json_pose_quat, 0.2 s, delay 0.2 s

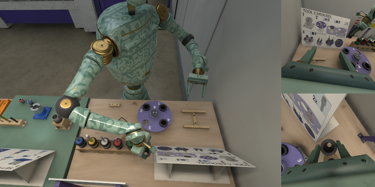R 459 -409 170, 30 6 -95, 22 -98 1, 53. L 498 17 253, 42 -81 -40, -89 -46 0, 75. Base. Camera 586 -575 971, -39 44 -81, 77 63 -3
{"right": {"position": [0.459, -0.409, 0.170], "rotation": [0.012, -0.982, -0.109, -0.153], "gripper": 0.053}, "left": {"position": [0.498, 0.017, 0.253], "rotation": [0.286, 0.716, -0.436, 0.465], "gripper": 0.075}, "base": [0.000, 0.000, 0.000]}

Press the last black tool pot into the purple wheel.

{"right": {"position": [0.416, -0.319, 0.198], "rotation": [0.025, -0.975, -0.164, -0.149], "gripper": 0.043}, "left": {"position": [0.497, 0.017, 0.253]}}
